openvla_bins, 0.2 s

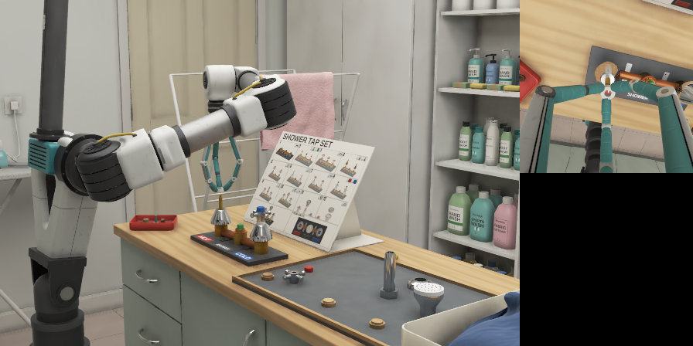R -108 37 1997, 1 98 18, 28 17 -94, 15, tips 0 -10 198, 11 8 198, -16 9 200. Base. Camera 1430, -1 -98 -18

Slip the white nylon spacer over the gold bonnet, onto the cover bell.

129 130 129 128 128 128 0 128 128 128 128 128 128 128 128 128 128 128 128
